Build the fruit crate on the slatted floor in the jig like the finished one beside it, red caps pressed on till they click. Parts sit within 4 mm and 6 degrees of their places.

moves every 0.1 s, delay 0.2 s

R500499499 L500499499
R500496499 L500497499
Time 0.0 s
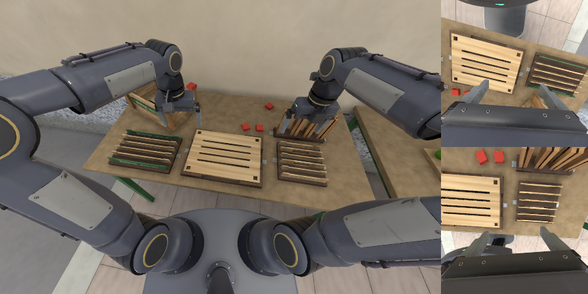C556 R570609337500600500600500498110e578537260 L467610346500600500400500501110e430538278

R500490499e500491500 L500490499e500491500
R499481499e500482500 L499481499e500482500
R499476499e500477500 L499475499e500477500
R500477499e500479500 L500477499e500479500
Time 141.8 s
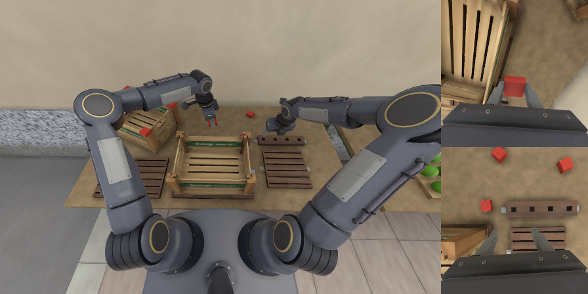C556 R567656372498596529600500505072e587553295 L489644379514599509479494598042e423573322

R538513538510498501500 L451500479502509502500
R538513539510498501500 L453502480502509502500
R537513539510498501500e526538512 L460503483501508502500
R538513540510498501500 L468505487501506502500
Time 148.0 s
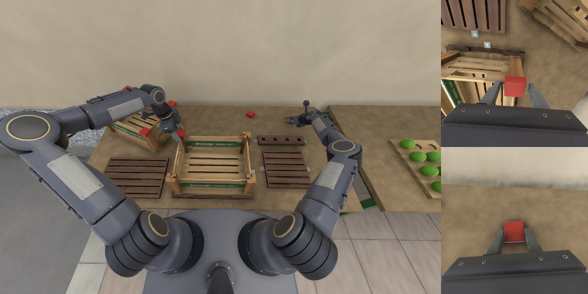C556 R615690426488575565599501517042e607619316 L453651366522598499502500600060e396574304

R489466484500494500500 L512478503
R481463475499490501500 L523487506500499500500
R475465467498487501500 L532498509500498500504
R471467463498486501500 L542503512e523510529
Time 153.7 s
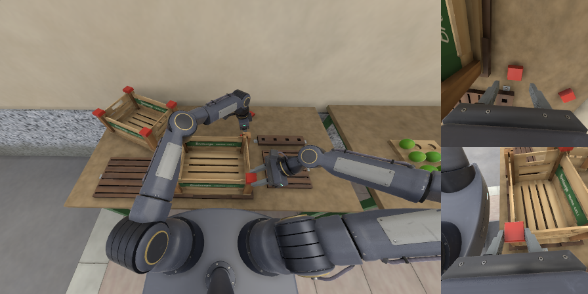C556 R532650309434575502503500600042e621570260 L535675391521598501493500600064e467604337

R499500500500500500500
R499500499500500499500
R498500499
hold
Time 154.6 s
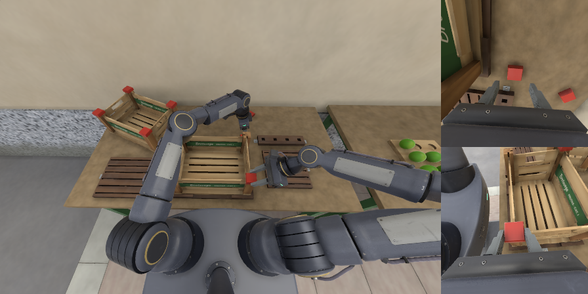C556 R531650309434575502503501600042e621570260 L535675391521598501493500600064e467604337

L502528499
L503536499
L502531500
R499500499500500499518 L500518499500500500467
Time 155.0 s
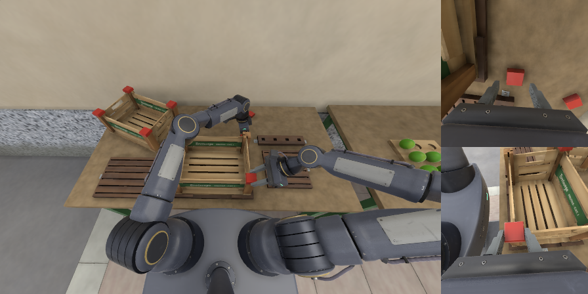C556 R531650309434575502503501600042e621570260 L536684391521598501493500600064e468608337

L499507499
L499503499
hold
hold
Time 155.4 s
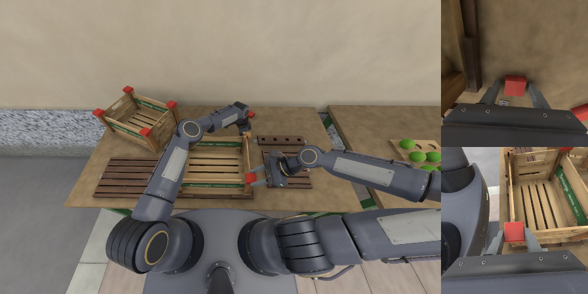C556 R531650309434575502503501600042e621570260 L537692391521598501493500600055e471614337

hold
hold
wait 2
R499492499 L499491499
R499484499 L499481499
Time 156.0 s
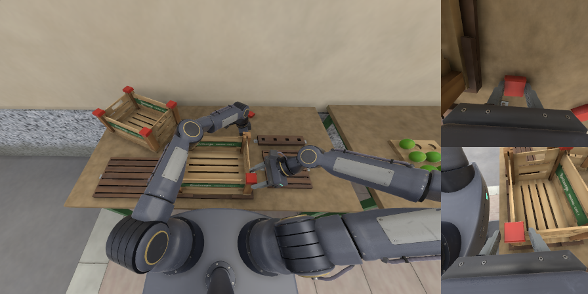C556 R531650309434575502503501600060e620570260 L537692391521598501493500600042e471614337

R500476501500502498500 L499466499
R500473504500505497500 L499455499
R500479508500508494500 L498448498
R501488511499512492500 L497445496e493474497
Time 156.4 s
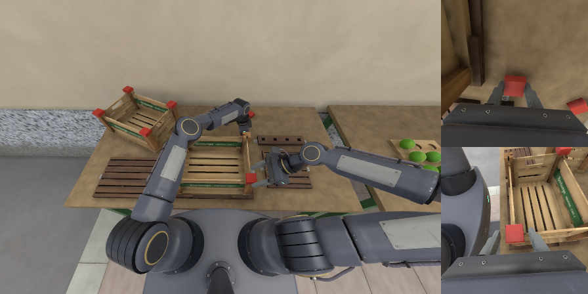C556 R532644310435576502504501600060e618566256 L537684391521598501493500600042e470610337

R501494513499514490500 L492447492500501500500
R502496514498515490500 L485453487
R502496514497515489500 L478457480499501501500
R502496514497515489500 L473461474498501501500
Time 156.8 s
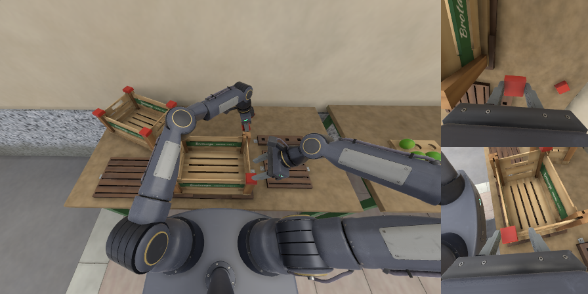C556 R532638314445583511520500598060e608555253 L535663390521598501494500600042e466598336

R502497512497514490500 L468467469498501501500
R502497510496513492500e468482505 L465474466498501501500
R502496508497511494500 L462481463498501502500
R501497505499506496500 L461488463498502502500e457480484
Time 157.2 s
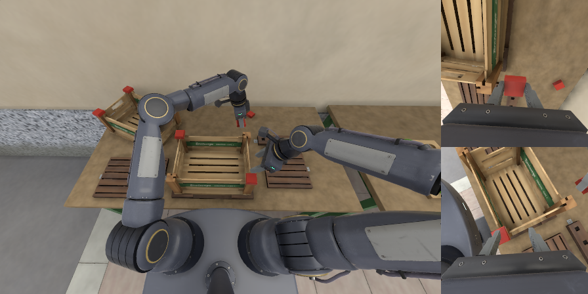C556 R534637320461591517541500591060e591542254 L525646380519598500495501600042e452583332

R501499502500503497500 L461494461498502501500
L459499460497501501500
R500499498 L458500459497501502500
L458500460
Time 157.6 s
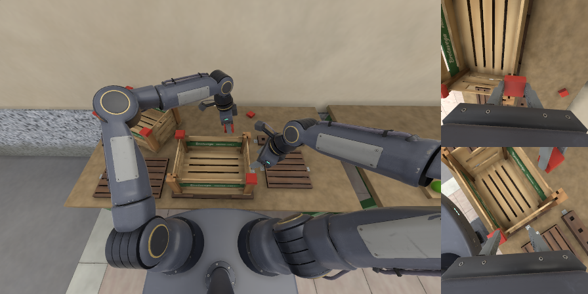C556 R534636323469593518550500586060e587540256 L509641365517598498497503600042e433573325

L459501461498501501500
L458502460498502502500e466486467
L459501460498502502500e469486464
L459501460498501502500e473484460
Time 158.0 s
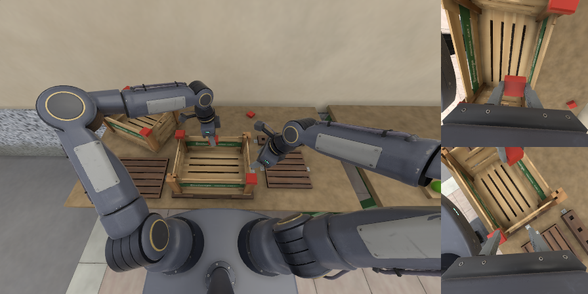C556 R535636323470594518551500586060e587540256 L491641348515599495498506600042e417564313

L458500459498501501500
L459500460498502501500
L459501461498502502500
L461502462498501502500
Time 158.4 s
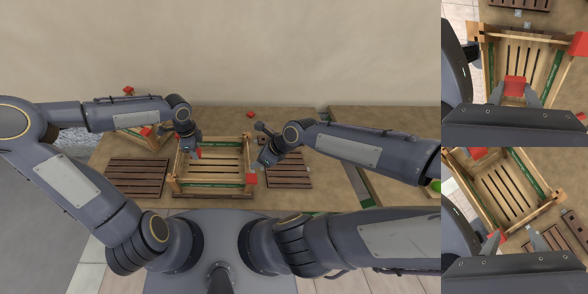C556 R535636323470594518551500586060e587540256 L474642332513599492500508600042e405557295

L467502467498501501500
L473503473498501501500
L482505482e506492477
L490506490
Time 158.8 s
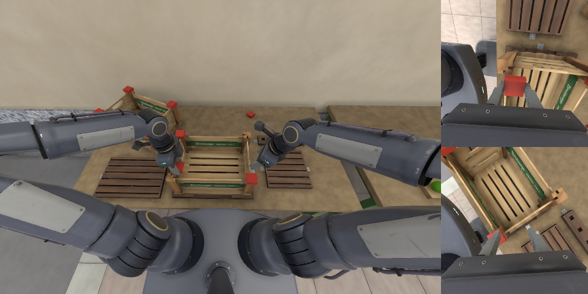C556 R535636324470594518551500586060e587540256 L458643317511599490502510600042e404548273

L495505495
L499503499
hold
hold
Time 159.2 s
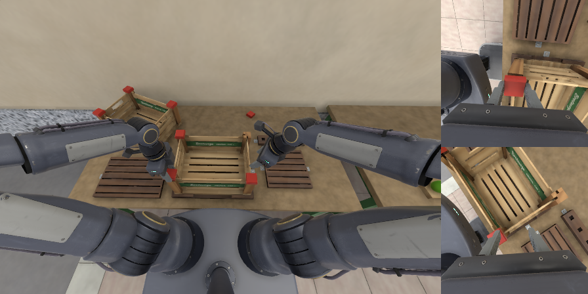C556 R535636324470594518551500586060e587540256 L452645312510599489502511599042e405546266

L500499499
hold
hold
hold
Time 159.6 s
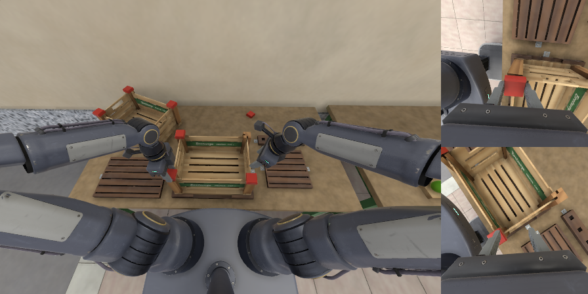C556 R535636324470594518551499586060e587540256 L453645312510599489502511599042e405546267

hold
hold
hold
R501500499
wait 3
L500501499
L500503499
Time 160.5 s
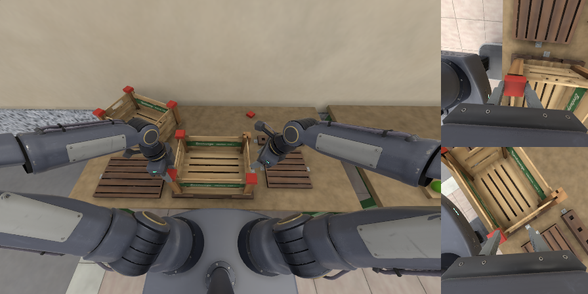C556 R535636324470594518551500586060e587540256 L453645312510599489502511599042e405546267

L501505499
L501505499500499500500
L500504498
L498501497
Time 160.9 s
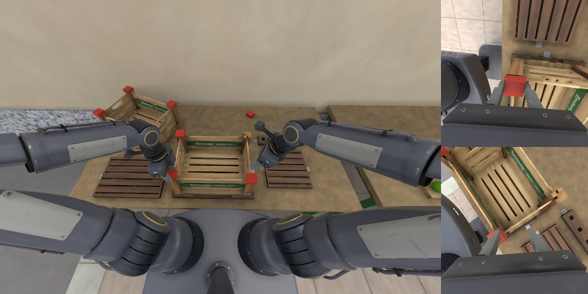C556 R535636324470594518551499586060e587540256 L453647312510599489502511599042e404547268

L497500496
L497500497501500499500
L498501498
L499502498503500497500
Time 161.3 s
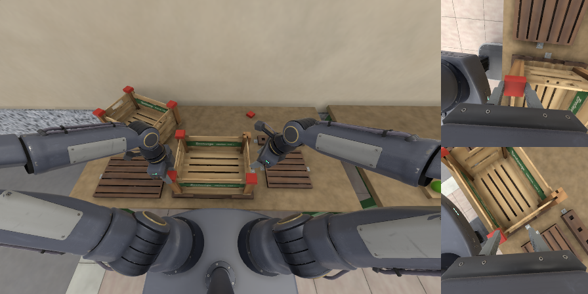C556 R535636324470594518551499586060e587540256 L452648311510599489501511599042e404547268

L500504499505500495500
L501504499507500493500
L502504500507500493500
L501505500505500496500
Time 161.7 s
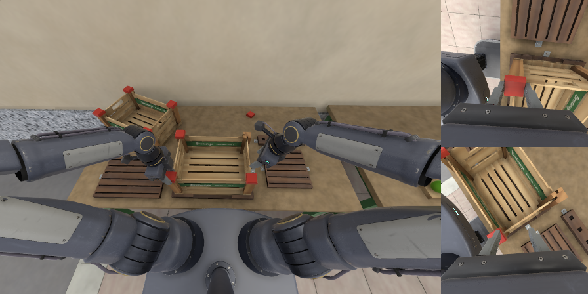C556 R535636324470594518551500586060e587540256 L452649311516599494502506600042e405545264

L501505500502500498500
L501505500
R500500499 L500507499
L500508499
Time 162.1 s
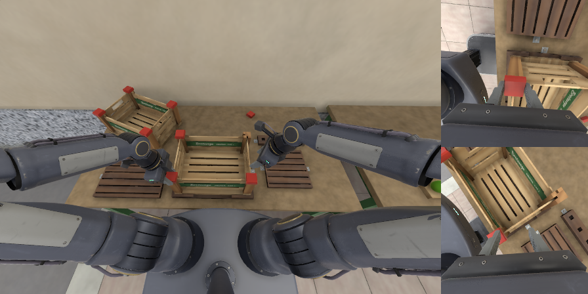C556 R535636324470594518551499586060e587540256 L452651312521598500502500600042e407544260

L500510498
L500500500500500500500
L500500499
hold
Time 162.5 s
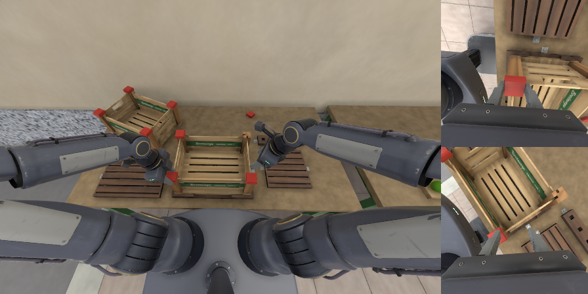C556 R535636324470594518551499586060e587540256 L452651312521598500502500600043e405545262

L500500498
hold
hold
L500500498500500500518
hold
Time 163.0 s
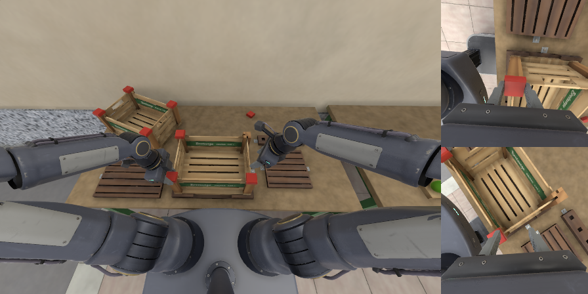C556 R535636324470594518551499586060e587540256 L452651312521598500502500600042e406544261

hold
hold
hold
hold
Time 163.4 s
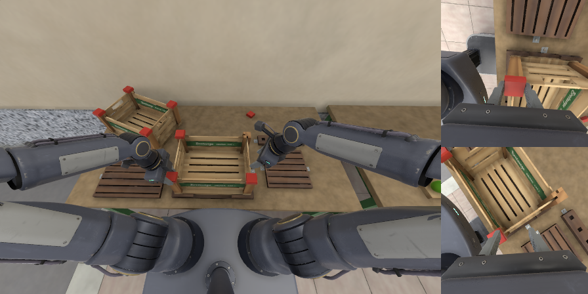C556 R535636324470594518551499586060e587540256 L452651312521598500502499600042e407544261

L500498499
R501498504 L500491499
R502497510501501501512 L500484500e519488486
R504500516501502502500 L500481501500498501500e516490485
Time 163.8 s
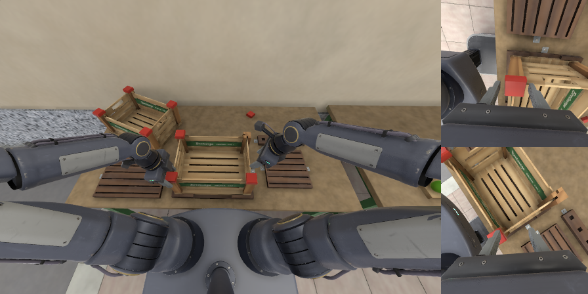C556 R535636324470594518551499586060e587540256 L452651311521598500502500600060e407544261

R504503520501503502500 L500481502500497501500e499500488
R503504522501503502500 L500481503500496501500e486507490
R504502532502505502500 L499484507500492501500e493504494
R507501545503506503500 L499488512500486502500
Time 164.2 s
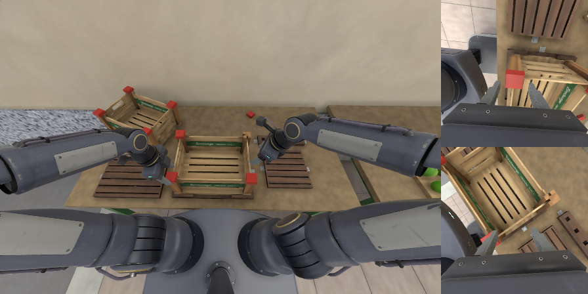C556 R536637330468593520553500585072e593544262 L452644312520598500500500600060e411541255

R510501553503506503500 L500492515499483504500
R510500557503507504500 L500494516499481504500
R510501555503507504500 L499495515499482504500
R509505555504507504500e508525535 L499495515499482503500
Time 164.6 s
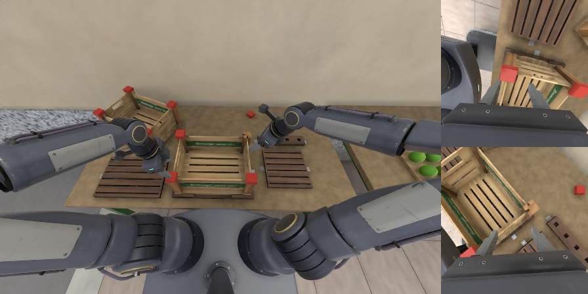C556 R539637348466591525559500581072e601552275 L452639317517599503482500598060e414540254

R509510553504507503500e506526535 L499496512499486503500
R509515552504507503500 L499498507499490502500
R509519550504507503500 L499499503500495501500
R508523549504507503500
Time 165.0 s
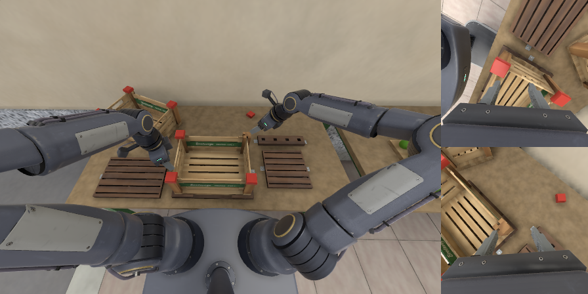C556 R543640371464588532567500574072e604562290 L451637323510599505458500591060e429534258

R508524549504507503500
R509524550505507503500
R509524550505507503500
R509524550505507503500
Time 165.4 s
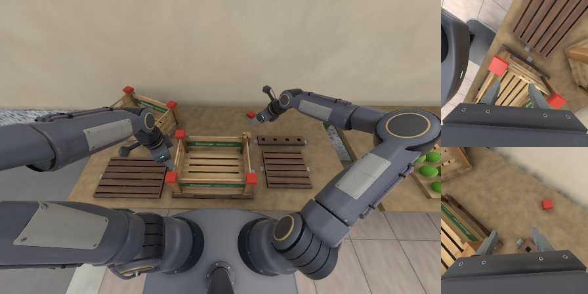C556 R547650392464585539574500568072e603574304 L451637324509599505454500589060e432534258

R509524550505507503500e490541528
R509524549504507503500
R509524549504507503500
R509522546505507503500
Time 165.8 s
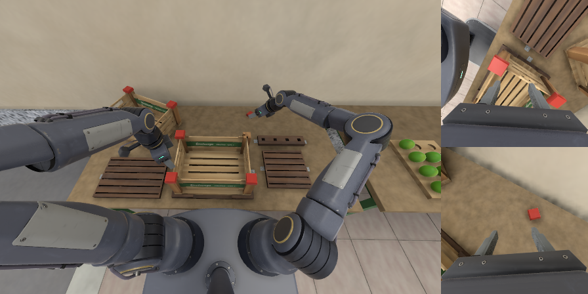C556 R551661413465581548580499560072e600589316 L451637324509599505454500589060e432534258

R507519537504506502500
R505514526503504502500 L500499498
R503509515
R502505506502501500500
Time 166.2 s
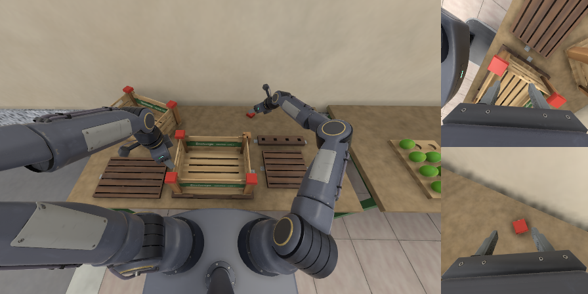C556 R554671432466577554585500553072e591606326 L451637324509599505454500589060e432534258

hold
hold
hold
hold
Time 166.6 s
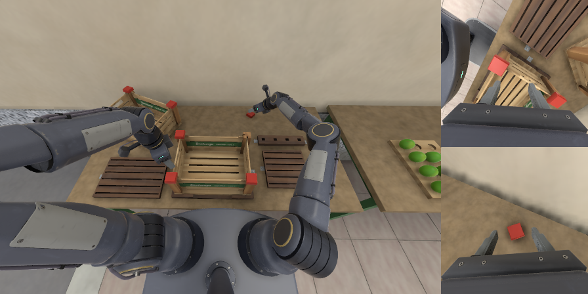C556 R555674436467576556586500551072e588610328 L451637324509599505454500589060e431534258

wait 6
L500499498
hold
hold
R497506502500499500500 L499499498
R495516506500498500500
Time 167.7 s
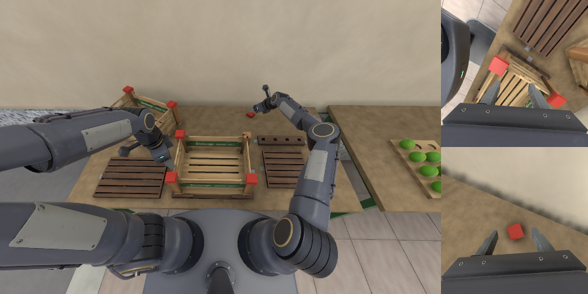C556 R555674436467575557586499551072e589610328 L452637324509599505454500589060e431534258

R494529509500498500500
R494534509500498500500
R496529505500498500500
R498519501500499500460
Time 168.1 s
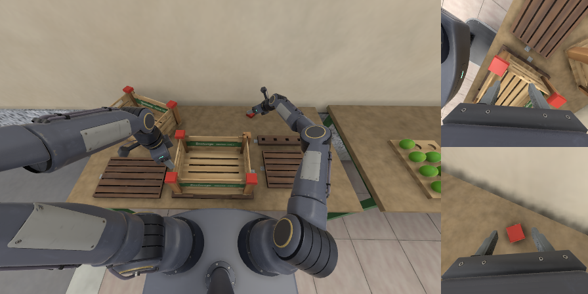C556 R553681439466576556585499553072e584617331 L451636324509599505454500589060e431534257

R501508500501500500460
R500503499500500500460
hold
R499499499500500500467
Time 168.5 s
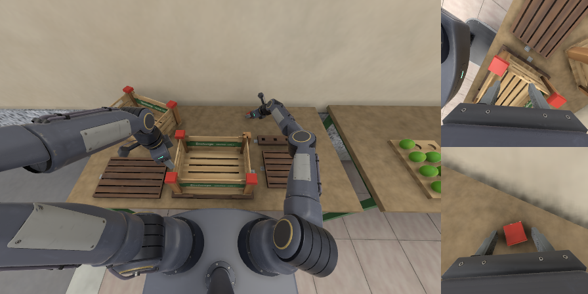C556 R552690441464576555584500555072e578626332 L451636324509599505454500589060e431534257

hold
hold
hold
hold
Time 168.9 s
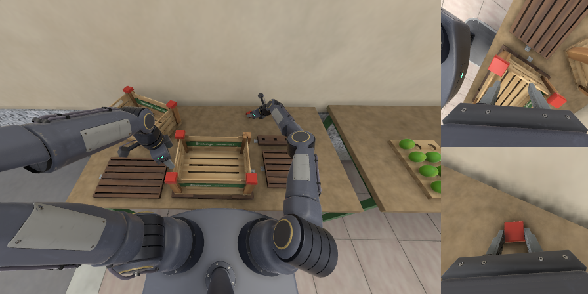C556 R552690441464576555584500555042e577626332 L451636324509599505454500589060e431534257

R500492498
R500482497
R499469492500497500500
R496460484500493499500
R493454474500489498500e530465487
